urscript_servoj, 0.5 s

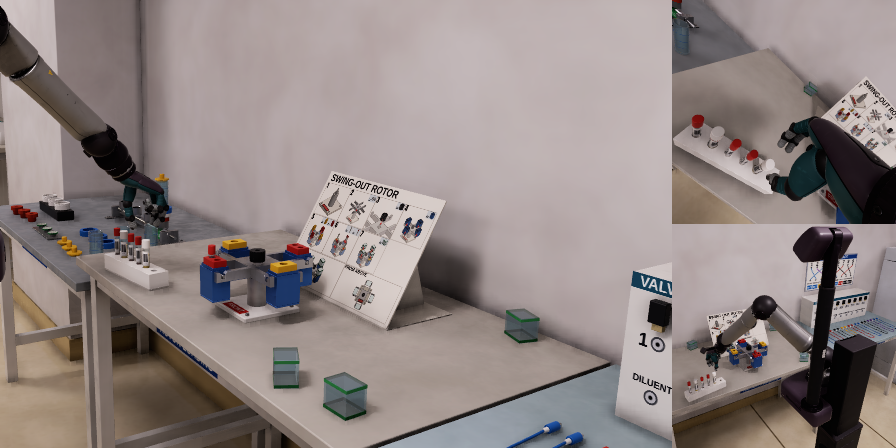R joints -59 49 -29 92 0 12 38, 554 333 153, 0 0 -100, 99 12 0, 40, tips 15 19 124, 24 74 125, 6 74 125, -10 40 66, -21 39 60. Torso joints 754. Base. Camera -146 -1378 589, 58 78 -23, 81 -59 3
servoj([-1.0325, 0.8560, -0.5141, 1.6038, -0.0049, 0.2125, 0.6680])
rq_move(149)
set_thumb([0.015, 0.019, 0.124])
set_index([0.024, 0.074, 0.125])
set_middle([0.006, 0.074, 0.125])
set_ring([-0.010, 0.040, 0.066])
set_little([-0.021, 0.039, 0.060])
set_torso([0.754])
set_base([0.000, 0.000, 0.0000])

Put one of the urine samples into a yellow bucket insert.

servoj([-1.0231, 0.9032, -0.5053, 1.5986, 0.0040, 0.1725, 0.6763])
rq_move(172)
set_thumb([0.015, 0.023, 0.124])
set_index([0.024, 0.070, 0.125])
set_middle([0.006, 0.069, 0.125])
set_base([0.000, 0.000, -0.0002])
